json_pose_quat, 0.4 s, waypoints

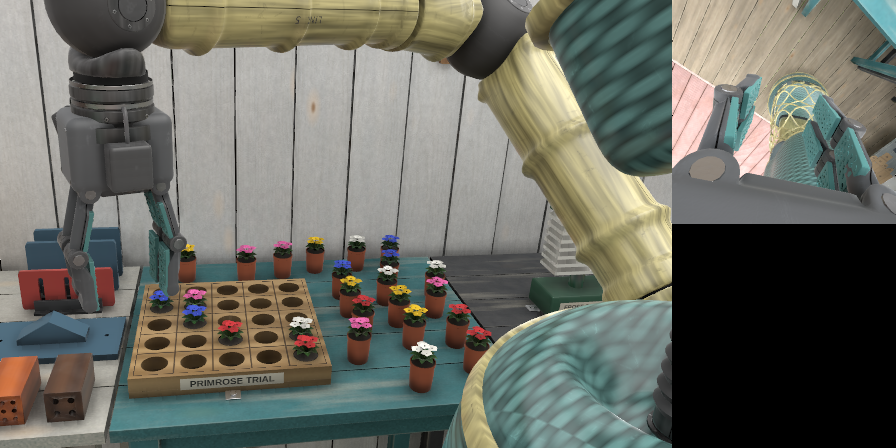R 440 220 1214, 1 1 -100, -8 -100 -1, 56. Base. Camera -78 382 1475, 74 -56 -37, -59 -81 5
{"arm": {"position": [0.440, 0.220, 1.214], "rotation": [0.004, -0.999, 0.042, -0.003], "gripper": 0.056}, "base": [0.000, 0.000, 0.000]}

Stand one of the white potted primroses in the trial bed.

{"arm": {"position": [0.467, 0.071, 1.215], "rotation": [-0.001, -0.995, 0.096, -0.001], "gripper": 0.055}}
